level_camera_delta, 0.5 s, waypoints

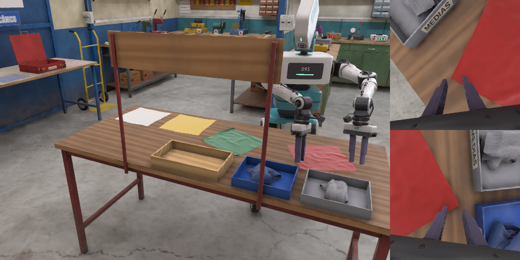R 483 678 1256, -2 97 -25, -62 -20 -76, 38. L 740 677 1239, -2 97 -25, -52 20 83, 38. Base. Camera 1523, 0 39 92, 100 0 0

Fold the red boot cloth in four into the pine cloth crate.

R507454513500520495500 L495453513502480505500 B500500500
